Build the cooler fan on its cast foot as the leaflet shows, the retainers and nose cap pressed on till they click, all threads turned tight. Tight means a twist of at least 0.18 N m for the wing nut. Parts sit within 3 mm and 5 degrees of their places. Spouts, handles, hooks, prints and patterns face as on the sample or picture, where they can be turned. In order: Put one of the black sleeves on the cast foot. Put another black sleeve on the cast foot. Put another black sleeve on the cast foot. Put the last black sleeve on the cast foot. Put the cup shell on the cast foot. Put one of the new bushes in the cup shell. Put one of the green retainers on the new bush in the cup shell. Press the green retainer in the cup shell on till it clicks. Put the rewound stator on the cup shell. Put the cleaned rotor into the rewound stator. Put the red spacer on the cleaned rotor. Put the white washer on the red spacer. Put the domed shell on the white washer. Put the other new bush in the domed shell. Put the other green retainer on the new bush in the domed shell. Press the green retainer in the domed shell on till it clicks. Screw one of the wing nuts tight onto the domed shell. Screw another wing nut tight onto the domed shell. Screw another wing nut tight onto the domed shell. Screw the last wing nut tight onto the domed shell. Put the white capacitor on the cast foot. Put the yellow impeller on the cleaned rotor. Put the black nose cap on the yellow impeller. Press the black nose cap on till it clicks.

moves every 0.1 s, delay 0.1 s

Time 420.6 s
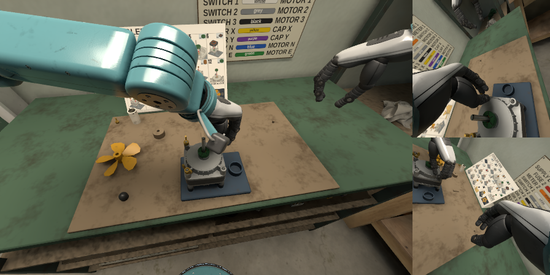C548 R569553328500600500429500571024t515528625i523566626m506567626e625526256 L506571311500600501430501428006t515464624i524442626m510443625e415519299 E500548

hold
hold
L500499499t501506501i500494500m495509493
L502498500t501509501i500491500m494504494
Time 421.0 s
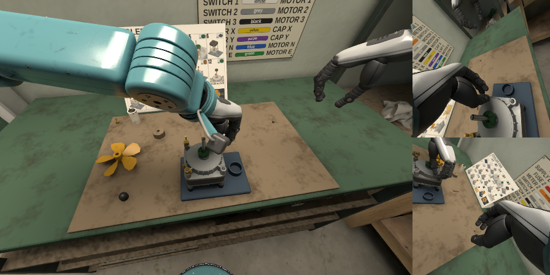C548 R569553328500600500429500571024t515528625i523566626m506567626e625526256 L506571311500600500430501428007t515465624i524442626m509444624e415519299 E500548

Li500492500m495502495
L500497500m497500497
L499498501m498498499
Lm499497500
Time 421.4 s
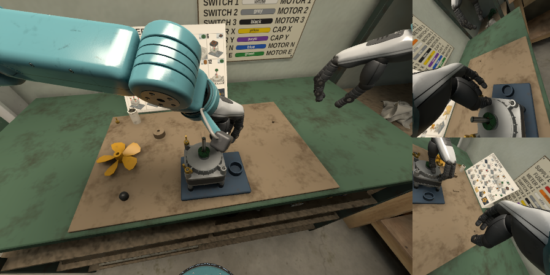C548 R569553328500600500429500571024t515528625i523566626m506567626e626526256 L507570311500600500430500428019t515472625i524434626m503443620e416519299 E500548

Lm500495502
Lm502493504
Lm502493504
L500495500m502495503
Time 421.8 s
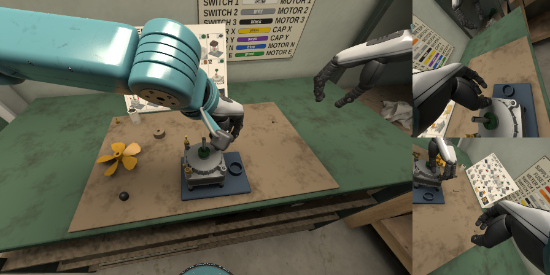C548 R569553328500600500429500571024t515528625i523566626m506567626e626526256 L507570311500600500431500428023t515473625i524434626m504436624e416519299 E500548

L500487500m502498502
L494478503500501500500m502499501e493488494
L483473509m501500500
L470479516500503500500
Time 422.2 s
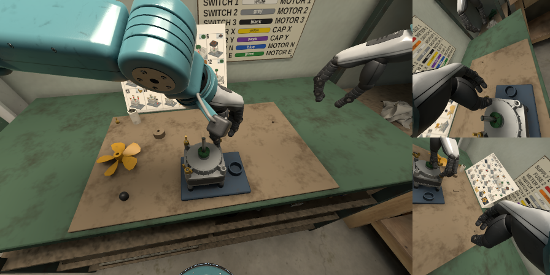C548 R569553328500600500429500571024t515528625i523566626m506567626e625526256 L504563313500600500430500428024t515473625i524434626m506434626e413515297 E500548

L459495522500504500500
L453507526500505500500
L450511527500505501500
L450512526499505501500e463518481
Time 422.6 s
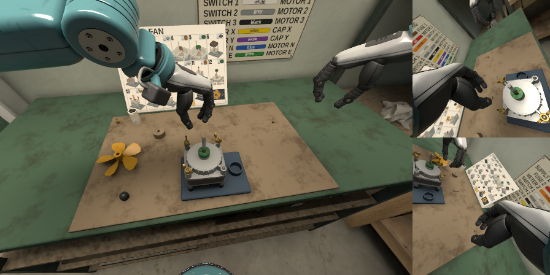C548 R569553328500600500429500571024t515528625i523566626m506567626e626526256 L485563323500600500426500433024t515473625i524434626m506434625e396522291 E500548

L451512526500505500500
L451512527500505500500
L451512527500505501500
L451512527500505501500
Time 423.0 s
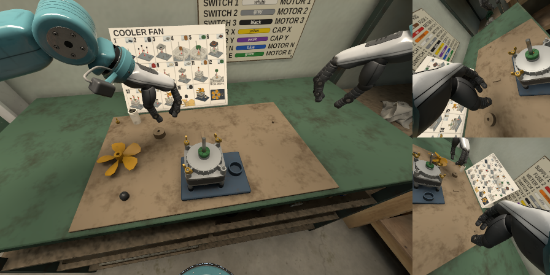C548 R569553328500600500429500571024t515528625i523566626m506567626e626526256 L465568334500600500421500439024t515473625i524434626m506434625e384530284 E500548

L451511526500505501500
L450511526500505500500e489510490
L451512527500505500500e492508492
L451512527501505501500
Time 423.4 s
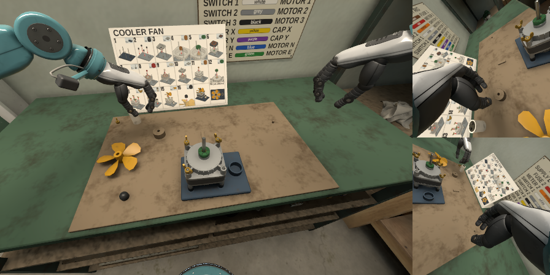C548 R569553328500600500429500571024t515528625i523566626m506567626e626526256 L444573345500600499417500444024t515473625i524434626m506434625e379535279 E500548

L451512526501505501500
L450512526500505501500
L451512527500505501500
L455514525500505501500
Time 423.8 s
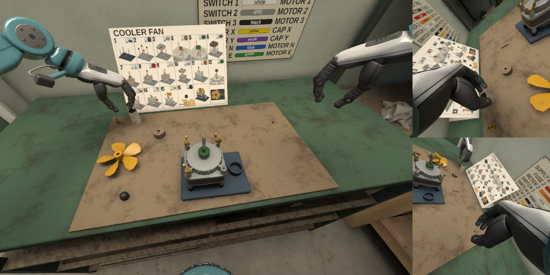C548 R569553328500600500429500571024t515528625i523566626m506567626e626526256 L424578356500600499413499450024t515473625i524434626m506434625e380539280 E500548

L461520521500504501500
L472523515501503500500
L486522508
L496515503e501502502
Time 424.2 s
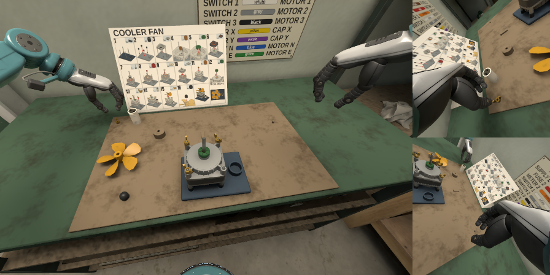C548 R569553328500600500429500571024t515528625i523566626m506567626e626526256 L412586362500600500411500455024t515473625i524434626m506434625e384543284 E500548

L499507501500500501500
hold
hold
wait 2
L501507497500501500500
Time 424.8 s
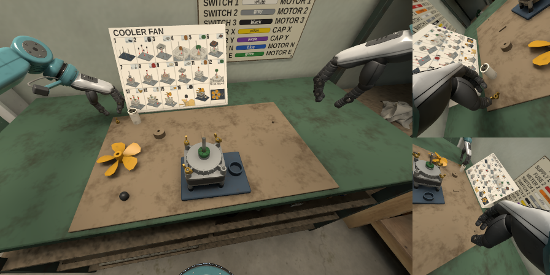C548 R569553328500600500429500571024t515528625i523566626m506567626e626526256 L412588363499600500411499455024t515473625i524434626m506434625e384543285 E500548

L501514494500502500500
L501517493500502500500
L501516495
L500515498500501500500
